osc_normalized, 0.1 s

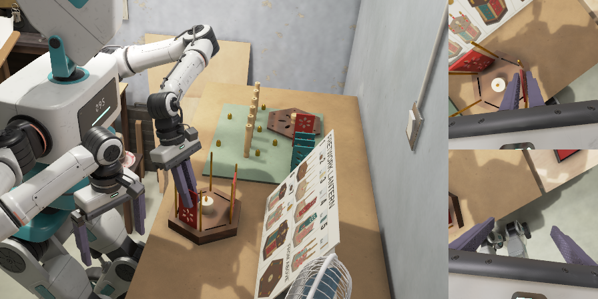R 319 -299 148, 0 0 -100, -50 -87 0, 128. L 421 -75 119, 32 -13 -94, -38 -93 0, 15. Base. Camera 735 -1008 948, -20 80 -56, 96 27 4

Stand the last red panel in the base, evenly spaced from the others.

[0.000, 0.000, 0.000, 0.000, 0.000, 0.000, -1.00, -0.001, 0.000, 0.035, 0.000, 0.000, 0.000, 0.76, 0.000, 0.000, 0.000]
